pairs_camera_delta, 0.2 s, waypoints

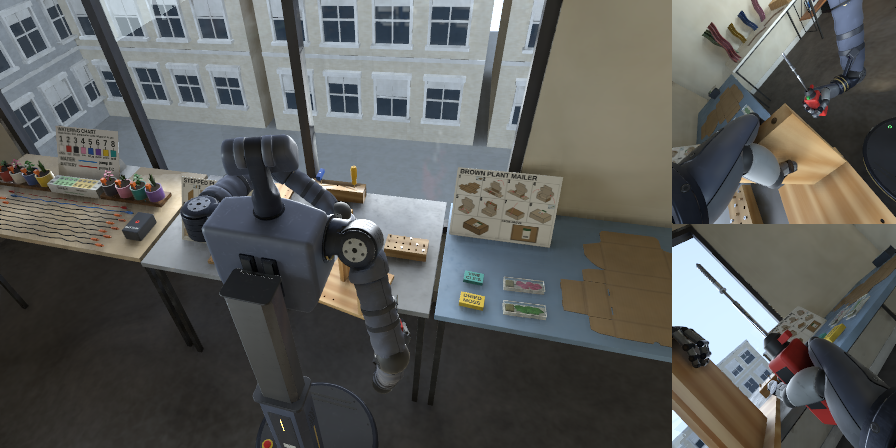R 197 337 1584, -25 -69 68, 91 -40 -7, 0, tips 24 33 125, 21 46 112, 6 33 95, -8 32 95, -26 44 104. L 107 148 1589, 7 73 68, -83 -34 45, 11, tips 17 -30 124, 22 -57 125, 2 -55 125, -12 -54 121, -29 -53 109. Base. Camera 2225, -8 -74 -67

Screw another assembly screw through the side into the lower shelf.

R: position x=+0 y=+0 z=-1 rotation rx=-0.2 ry=+0.1 rz=+0.0 thumb thumb_x=-3 thumb_y=+21 thumb_z=-5 index index_x=-1 index_y=-14 index_z=-8 middle middle_x=+1 middle_y=-7 middle_z=-17 ring ring_x=+2 ring_y=-7 ring_z=-10 little little_x=+9 little_y=-8 little_z=-6 | L: position x=-1 y=+0 z=-1 rotation rx=-0.4 ry=+1.1 rz=+0.6 grip=-11 thumb thumb_x=+5 thumb_y=-53 thumb_z=-35 index index_x=-3 index_y=+28 index_z=-16 middle middle_x=+3 middle_y=+14 middle_z=-7 ring ring_x=+1 ring_y=+6 ring_z=-2 little little_x=+2 little_y=+0 little_z=+0
